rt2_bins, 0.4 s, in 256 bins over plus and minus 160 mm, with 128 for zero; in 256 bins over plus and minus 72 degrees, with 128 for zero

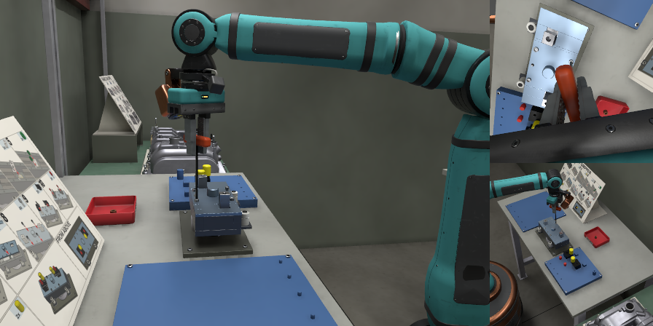R 603 -21 1083, 0 0 -100, 66 75 0, 17. Camera 450 753 1241, 7 -97 -23, -100 -8 3

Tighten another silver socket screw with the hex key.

0 128 128 128 128 128 125 255
